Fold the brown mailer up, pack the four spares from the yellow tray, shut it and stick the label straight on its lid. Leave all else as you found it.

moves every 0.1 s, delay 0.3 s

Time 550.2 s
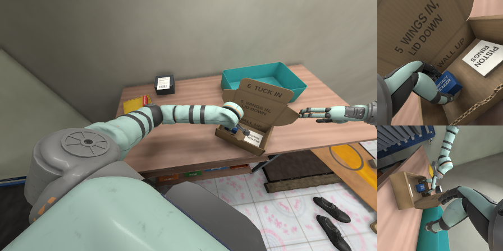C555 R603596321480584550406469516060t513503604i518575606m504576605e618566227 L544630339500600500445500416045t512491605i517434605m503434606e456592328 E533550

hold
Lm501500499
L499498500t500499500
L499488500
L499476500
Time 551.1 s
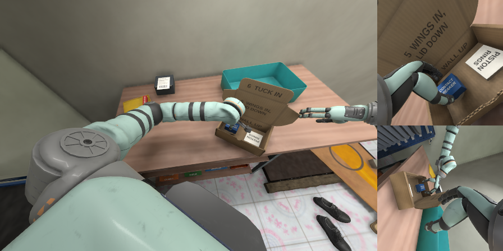C555 R603596321480584550406469516060t513503604i518575606m504576605e618566227 L544622339500600500445500416051t513493605i518429605m504429605e457589330 E533550

L457494524502514502500
L447498528503515502500
L442500528502514502500
L441501526502512502500
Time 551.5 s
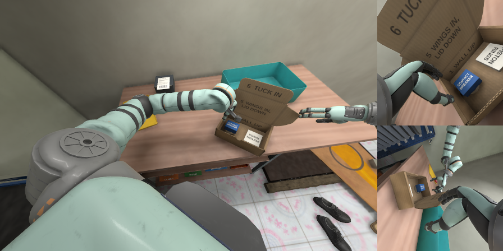C555 R603596321480584550406469516060t513503604i518575606m504576605e618566227 L531615347498600503433501426051t513493605i518429605m504429605e442582333 E533550

L441502525502510501500
L441503524502509501500
L441503524502509502500
L441503524502509502500
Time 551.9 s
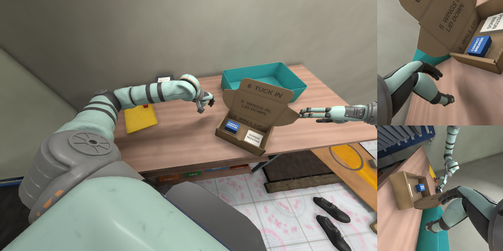C555 R603596321480584550406469516060t513503604i518575606m504576605e619566227 L505616359497600507420502440051t513493605i518429605m504429605e415572329 E533550

L441503523502509501500
L441503523502509501500
L441502524502509502500
L441502524502509502500
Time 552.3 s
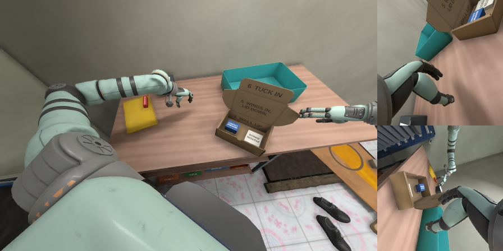C555 R603596321480584550406469516060t513503604i518575606m504576605e619566227 L476618371497599511412502453051t513493605i518429605m504429605e397557320 E533550

L441503523502510502500
L441503523502510502500
L443503522502509501500
L445503521502509501500
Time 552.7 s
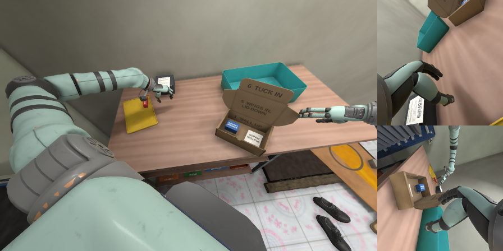C555 R603596321480584550406469516060t513503604i518575606m504576605e619566227 L452619382496599513407501464051t513493605i518429605m504429605e391551314 E533550

L452506518502508502500
L463510514501507502500
L478516508
L492519502500502501500
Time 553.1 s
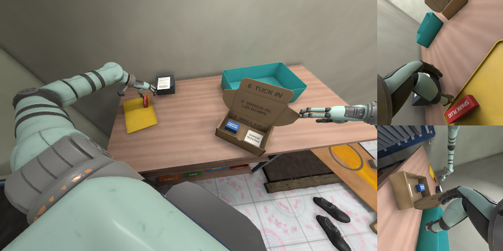C555 R603596321481584550406469516060t513503604i518575606m504576605e619566227 L426622393498599517402501478051t513493605i518429605m504429605e391560313 E533550

L499512499
L501503498
hold
L501499498
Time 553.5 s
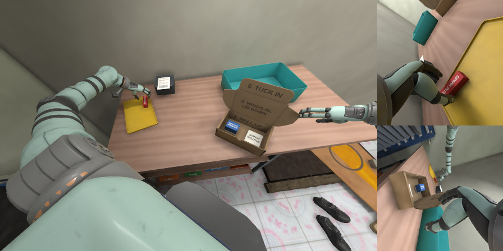C555 R603596321481584550406469516060t513503604i518575606m504576605e619566227 L422629394498599517402501481051t513493605i518429605m504429605e395567315 E533550

Lt500499500i500502500m500501500
L500503499t500495500i500506500m500505500
L500509499
L501511499t500495500i500505500m500505500
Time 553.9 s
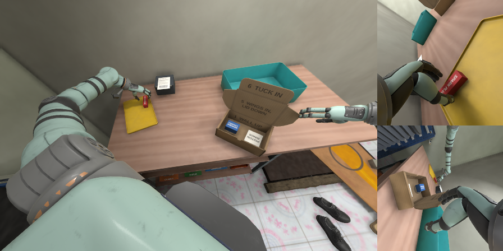C555 R603596321481584550406469516060t513503604i518575606m504576605e619566227 L422629394497599517402501481051t513493605i518430605m504429605e395567315 E533550

L501511498t500496500i500505500m500505500
L501507498t500496500m500504500
Lt500496500i500504500m500504500
Lt500496500i500504500m500504500
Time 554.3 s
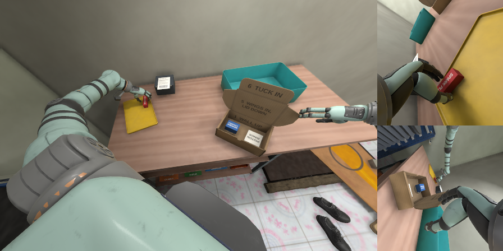C555 R603596321481584550406469516060t513503604i518575606m504576605e619566227 L422634394497599517402501481039t513487605i517436605m504435605e397570315 E533550

Lt500496500i500504500m500504500
Lt499495500i500504500m500504500
Lt499495500i500504500m500504500
Lt500495500i500504500m500504500
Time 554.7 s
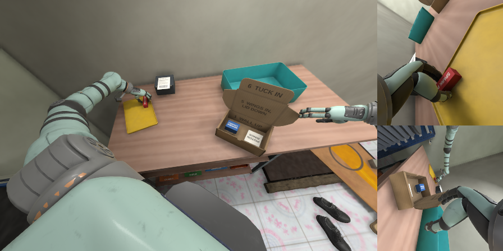C555 R603596321481584550406469516060t513503604i518575606m504576605e619566227 L422635394497599517402501481030t513483605i517441605m504440605e397571316 E533550

Lt500495500i500504500m500504500
L501497498t500500499i500499500m500504500
Lt501494498i500503499m500501499
Lt501486496i500508497m500502498
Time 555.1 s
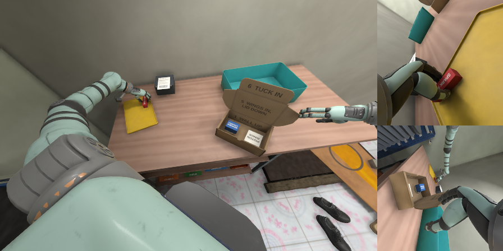C555 R603596321481584550406469516060t513503604i518575606m504576605e619566227 L422635394497599517402501481022t513479605i517445605m504444605e397571316 E533550

Lt502479494i500512496m500504498
Lm500506498
hold
hold
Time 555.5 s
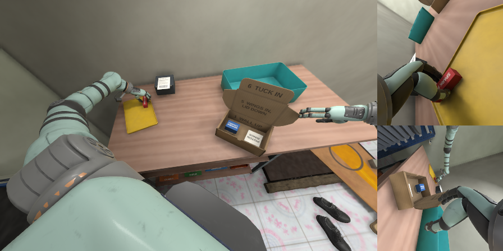C555 R603596321481584550406469516060t513503604i518575606m504576605e619566227 L422635394497599517402500481020t513477604i518445605m504444605e397571315 E533550

hold
L500486499
L502472498
L507466496500499500500
L514466493500498500500
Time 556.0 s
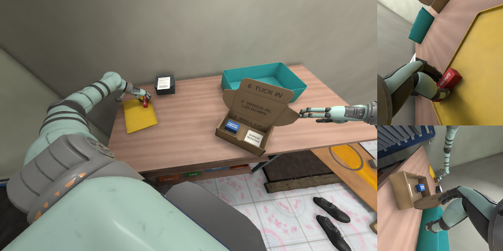C555 R603596321481584550406469516060t513503604i518575606m504576605e619566227 L422634394497599517402501481019t513477604i518445605m504444605e396570315 E533550

L528474488501496500500
L541486482500494500500e493476497
L551492477500492500500
L558493475500491499500
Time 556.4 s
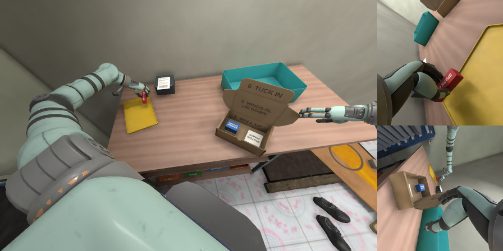C555 R603596321481584550406469516060t513503604i518575606m504576605e619566227 L427621392496598517402500478020t513477604i518445605m504444605e391559313 E533550

L561494473500491499500
L562494472500491499500
L563494472500491499500
L563494473499491499500
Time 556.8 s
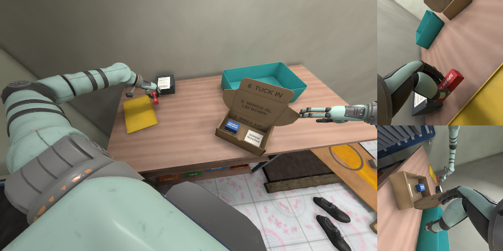C555 R603596321481584550406469516060t513503604i518575606m504576605e619566227 L453618381493598516407499465019t513477604i518445605m504444605e391549314 E533550

L562494473500491499500
L562493473500490499500
L562493474500490499500
L562494474500490499500
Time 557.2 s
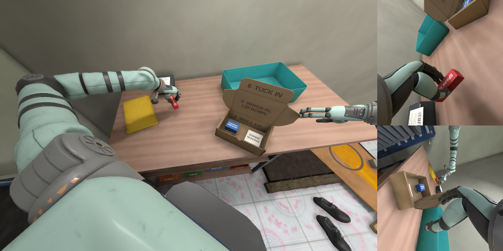C555 R603596321481584550406469516060t513503604i518575606m504576605e619566227 L481616369491598515412499452019t513477604i518445605m504444605e399556322 E533550

L562494473500490499500
L561494472500490500500
L560495470500490500500
L558496469500490500500
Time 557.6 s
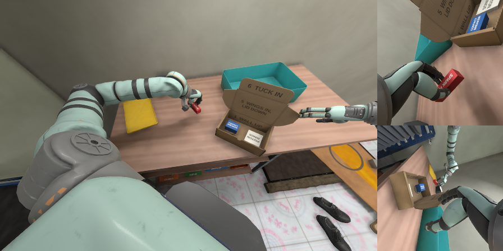C555 R603596321481584550406469516060t513503604i518575606m504576605e619566227 L505615359490599514419500441019t513477604i518445605m504444605e420572332 E533550

L557497467500491499500
L556498465500491499500
L556499463500490500500
L554499463501490500500
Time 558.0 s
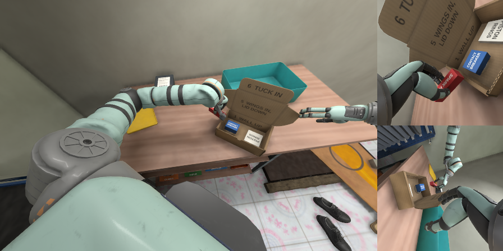C555 R603596321481584550406469516060t513503604i518575606m504576605e618566227 L532613346487598512429500429019t513477604i518445605m504444605e451580335 E533550

L547500468501492499500
L537504474500494499500
L523514483500496499500
L510525492500498499500
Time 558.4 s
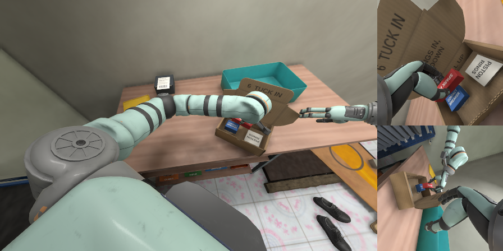C555 R603596321480584550406469516060t513503604i518575606m504576605e618566227 L556613331485598511441500420019t513477604i518445605m504444605e480582326 E533550

L502531498
L499531500
L498523500
L498513500
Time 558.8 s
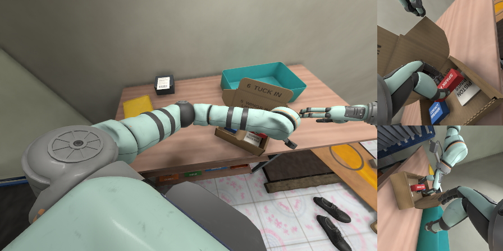C555 R603596321480584550406469516060t513503604i518575606m504576605e618566227 L566622324485598510445500416019t513477604i518445605m504444605e487586320 E533550

L498506500
hold
hold
hold
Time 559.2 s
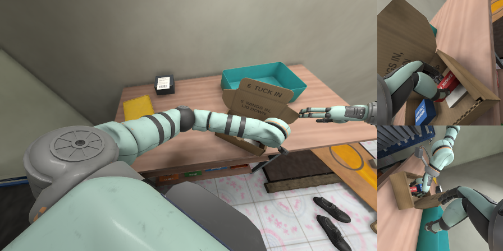C555 R603596321480584550406469516060t513503604i518575606m504576605e618566227 L566630325486598511445501417019t513477604i518446605m504445604e487588319 E533550

L499499500500500500500
hold
hold
hold
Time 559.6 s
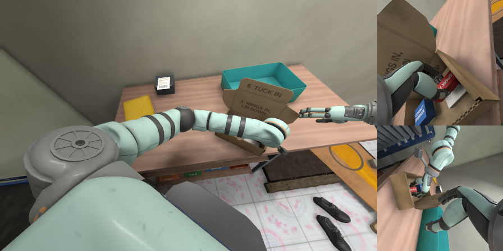C555 R603596321480584550406469516060t513503604i518575606m504576605e618566228 L567630325486598511445501417019t512477604i518446605m504445604e487588320 E533550

L499498500
hold
hold
L498499499
Lt502483495i499511497
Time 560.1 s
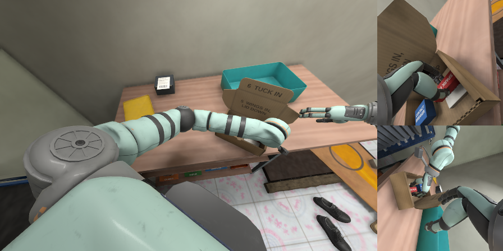C555 R603596321480584550406469516060t513503604i518575606m504576605e618566227 L567630325486598511445501417019t512477604i518445605m504444605e487588319 E533550

Lt501492498i499505499m500503499
Lt500501500i500501500m500500501
Li500499500m500499500
Lt500501500i501498500m500498500
Lt500502500i500498500m500498500
Lt500503500i500497500m500497500
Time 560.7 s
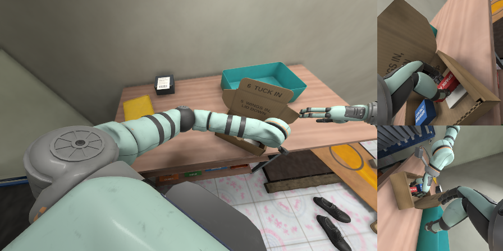C555 R603596321480584550406469516060t513503604i518575606m504576605e618566227 L566630325486598511445501417023t512479604i518443605m504443605e487588319 E533550

Lt500509500i500491500m500491500
Lt500514500i500486500m500486500
Lt501515500i500485500m500485500
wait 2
Lt500502500
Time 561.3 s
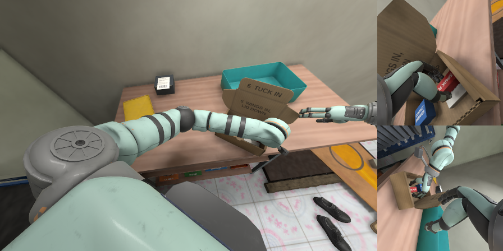C555 R603596321480584550406469516060t513503604i518575606m504576605e618566227 L566630325486598511445501417050t512492605i518430605m504429605e487588319 E533550

hold
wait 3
L498492500
L497482500499499500500
L496473500499501500500
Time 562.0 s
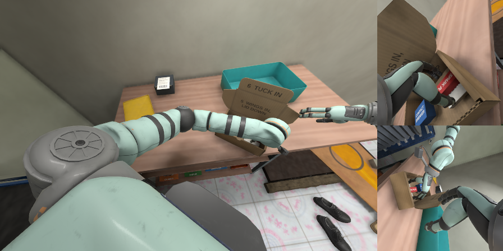C555 R603596321480584550406469516060t513503604i518575606m504576605e618566227 L566630325486598511445501417060t513497604i518425605m504424605e487588319 E533550

L493467502501503500500
L483471509503510498500
L470480518504521496500
L457487526505530494500
